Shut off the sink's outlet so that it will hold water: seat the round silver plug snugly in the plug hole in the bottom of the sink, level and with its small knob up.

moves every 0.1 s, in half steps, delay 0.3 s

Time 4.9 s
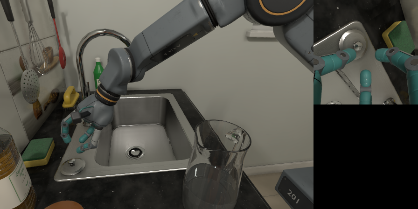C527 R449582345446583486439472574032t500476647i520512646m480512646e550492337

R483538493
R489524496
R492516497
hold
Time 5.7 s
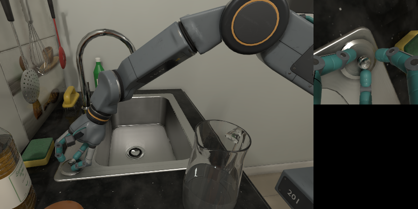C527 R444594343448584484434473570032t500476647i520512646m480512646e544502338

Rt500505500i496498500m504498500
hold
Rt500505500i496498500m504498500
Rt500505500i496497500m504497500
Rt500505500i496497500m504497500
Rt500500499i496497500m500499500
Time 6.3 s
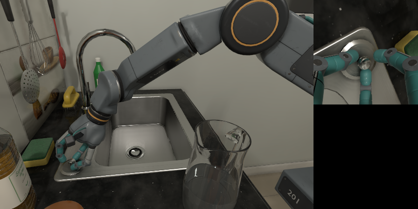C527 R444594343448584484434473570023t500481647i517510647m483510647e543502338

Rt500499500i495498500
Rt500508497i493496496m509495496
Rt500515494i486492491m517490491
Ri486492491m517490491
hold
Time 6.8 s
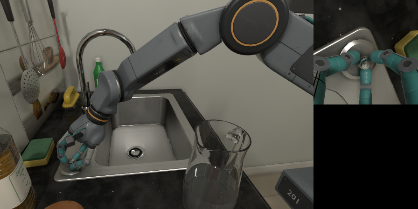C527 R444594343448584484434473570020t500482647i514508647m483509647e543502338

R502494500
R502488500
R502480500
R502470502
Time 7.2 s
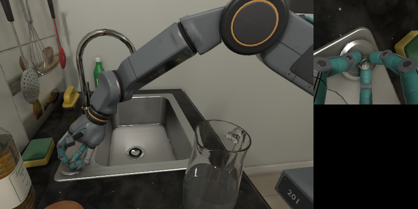C527 R444594343448584484434473571016t500484647i513507646m485509647e543502338

R503462507
R505464507
hold
R504488503
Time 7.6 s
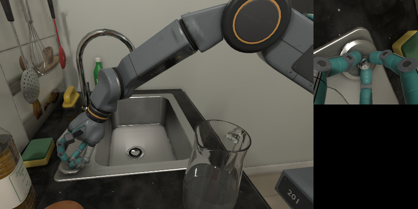C527 R444591343448584484434473570016t500484647i513507646m485509647e545500338

R502496500m515489491
hold
hold
R526494515500504500500
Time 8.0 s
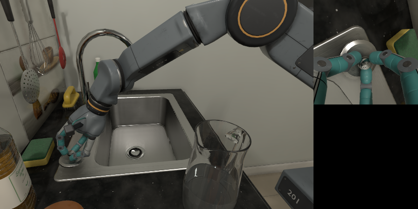C527 R445587344448584484434473570016t500484647i513507646m485509647e546499338

R554492529500510500500
R584490553500516500500
R600496568500520500500
R601506584500524498500t500514493i485493491m516488490
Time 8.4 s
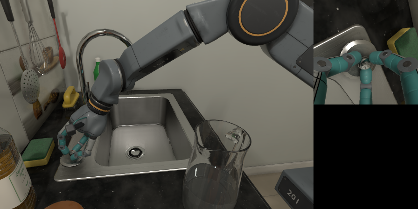C527 R448587346448584485436473572016t500484647i513507646m485509647e548496338

R596518593500526498500i484492491m517487489
R586530600500526498500t500516492i483491489m519486488
R578540605500528498500t500518491i481489488m521485486
R565550606500530498500
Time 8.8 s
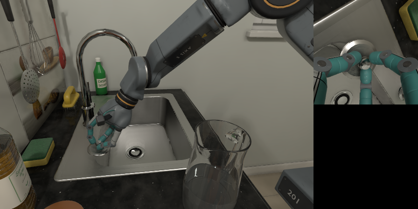C527 R464588359446584492446473580016t500484647i512507646m485509647e557486343

R557558607502532498500
R547568605502532498500i482490488
R541576602502532498500
R536584597500528500500
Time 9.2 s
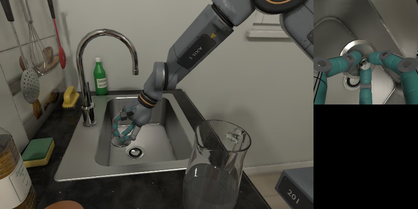C527 R476596377446584501460473588015t500484646i512507646m485509647e560487352

R533590591500524500500
R529590578500516500500
R525584567
R520568550
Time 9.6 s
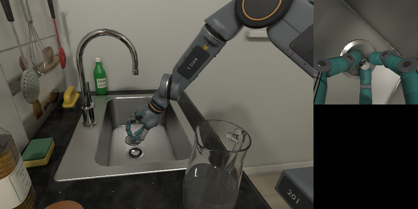C527 R483610394447584510475474593015t500484646i512507645m485509647e558496362

R514552537
R507530521
R503514509
R502502502
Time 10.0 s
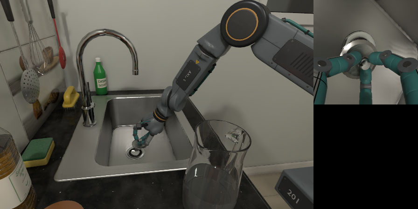C527 R487623404448585512479474594015t500484646i512507645m485509647e556506370

hold
hold
R487512504
R474526510
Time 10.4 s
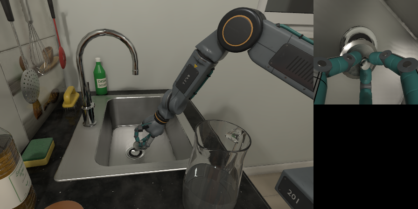C527 R487625405448584512479473594015t500484646i512507645m485509647e556507371

R465542512t499517491i482490489m521484486
R467548513
R476546508
R487538504
R494528501
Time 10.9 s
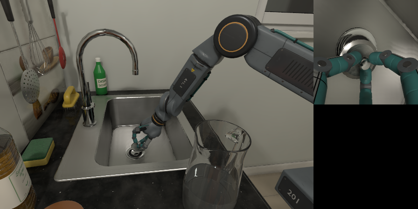C527 R483630407448585512479474594015t500484646i512507646m485508647e553515372

R496520499
hold
R500504500
R500504500
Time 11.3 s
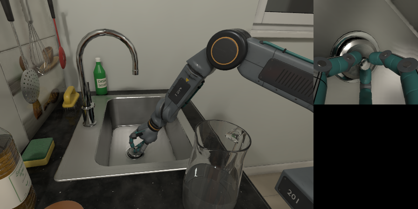C527 R481637408448585512479474594015t500484646i512507646m485508647e551521373

hold
hold
Rt499509496i491495495m511491494
Rt500499500i499500500m501500500
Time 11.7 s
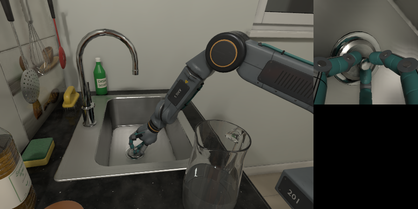C527 R481638408448584512479473594017t500484647i513508646m485509647e551521373

Rt500498500i502501500m498501500
Rt500496500i503502500m496502500
Rt500491500i508505500m492504500
Rt500489500i509505500m491504500
Rt500489501i506504500m491505500
Rt500490502m491504501
R502496498t500485502i505503500m488506501
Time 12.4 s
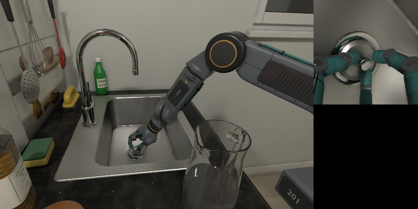C527 R481638408448584512479473594028t500479645i520512646m481511646e551521373

R502486498t500485502m488506501
R503474496t500478501i510505500m482509500
R505462497t500481500m485508500
R509444495t500494500m497502500
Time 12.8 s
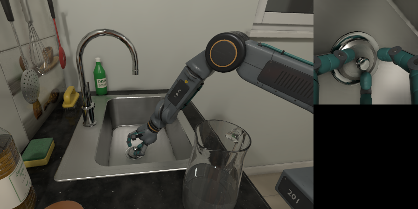C527 R481637408448584512479473594046t500469646i525515646m472516646e551520373

R519428495t500505501m505498501
R527406495t500509501
R538388492
R546378490m502499500
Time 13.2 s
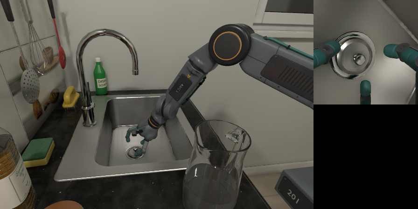C527 R482629408448584512479473594068t500455646i533519646m462521646e553513372

R553376487m501499500
R553386487
R546402490
R536430492
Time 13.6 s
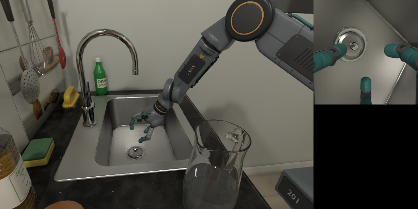C527 R489609406447584512479473594061t500461647i533519646m466520647e562496368

R521460495
hold
hold
hold
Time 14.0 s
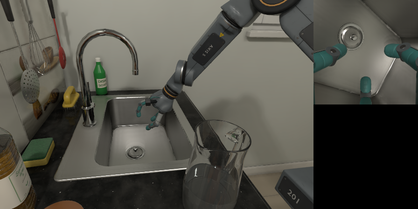C527 R495596405448584512479473594061t500462647i533519646m467519647e570485364

hold
hold
R500500498
R498500498
hold
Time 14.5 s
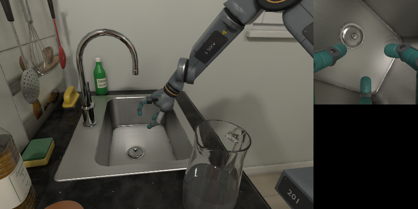C527 R495595405448584512479473594061t500462647i533519646m467519647e570485364

hold
hold
hold
hold
hold
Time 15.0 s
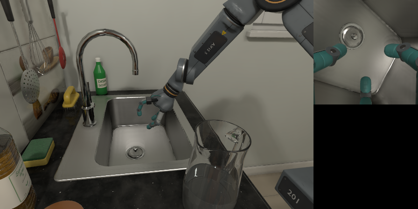C527 R495596404448584512479473594061t500462647i533519646m467519647e570485364

hold
hold
hold
hold
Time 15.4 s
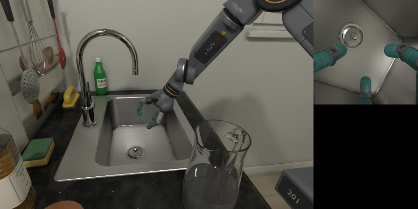C527 R495596404448584512479473594061t500462647i533519646m467519647e570485364

hold
hold
hold
hold
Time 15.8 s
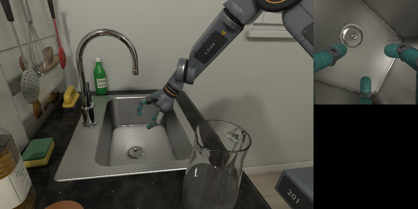C527 R495596404448584512479473594061t500462647i533519646m467519647e570485364

done
